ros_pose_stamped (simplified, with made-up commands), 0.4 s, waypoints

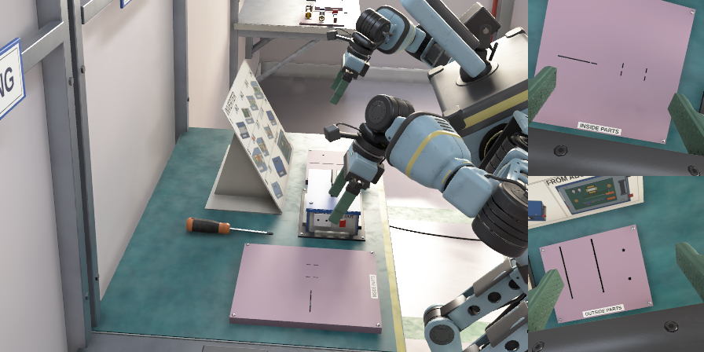R 435 -335 189, 42 -1 -91, -1 -100 0, 110. L 435 346 186, 43 0 -90, 0 -100 0, 110. Base. Camera 482 1750 877, 6 -91 -41, -100 -8 3
right_pose: {position: {x: 0.4355, y: -0.3346, z: 0.1892}, orientation: {x: 0.977, y: -0.006, z: 0.215, w: 0.002}}
right_gripper: {position: 0.1100}
left_pose: {position: {x: 0.4353, y: 0.3457, z: 0.1861}, orientation: {x: -0.976, y: 0.001, z: -0.219, w: 0.002}}
left_gripper: {position: 0.1098}
base: {forward: 0.0000, left: 0.0000, turn_left: 0.000}

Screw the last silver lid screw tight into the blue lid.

right_pose: {position: {x: 0.4349, y: -0.3358, z: 0.1885}, orientation: {x: 0.976, y: -0.001, z: 0.216, w: 0.003}}
left_pose: {position: {x: 0.4356, y: 0.3459, z: 0.1862}, orientation: {x: -0.976, y: 0.001, z: -0.218, w: 0.002}}
base: {forward: 0.0000, left: -0.0001, turn_left: 0.000}
